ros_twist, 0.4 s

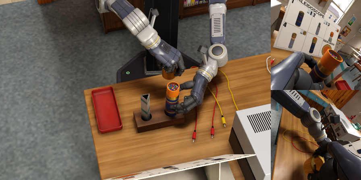R 463 -15 134, 0 0 -100, 41 91 0, 42, tips 15 17 124, 24 74 125, 6 75 125, -10 43 56, -22 42 51. L 580 -13 97, 17 -91 -37, -98 -18 0, 36, tips 15 -21 124, 23 -71 125, 7 -72 125, -10 -43 56, -22 -42 51. Base. Camera 1470 -126 1311, -62 -1 -79, 4 100 -4

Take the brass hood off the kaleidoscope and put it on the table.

right_twist: {linear: {x: -0.024, y: 0.001, z: -0.133}, angular: {x: -0.01, y: 0.01, z: -0.69}}
right_gripper: {position: 0.028}
right_thumb: {thumb_x: 0.000, thumb_y: 0.000, thumb_z: 0.000}
right_index: {index_x: 0.000, index_y: 0.000, index_z: 0.000}
right_middle: {middle_x: 0.000, middle_y: 0.000, middle_z: 0.000}
right_ring: {ring_x: 0.000, ring_y: 0.000, ring_z: 0.000}
right_little: {little_x: 0.000, little_y: 0.000, little_z: 0.000}
left_twist: {linear: {x: 0.000, y: 0.000, z: 0.000}, angular: {x: 0.00, y: 0.00, z: 0.00}}
left_gripper: {position: 0.021}
left_thumb: {thumb_x: 0.000, thumb_y: 0.000, thumb_z: 0.000}
left_index: {index_x: 0.000, index_y: 0.000, index_z: 0.000}
left_middle: {middle_x: 0.000, middle_y: 0.000, middle_z: 0.000}
left_ring: {ring_x: 0.000, ring_y: 0.000, ring_z: 0.000}
left_little: {little_x: 0.000, little_y: 0.000, little_z: 0.000}
cmd_vel: {linear: {x: 0.000, y: 0.000}, angular: {z: 0.000}}
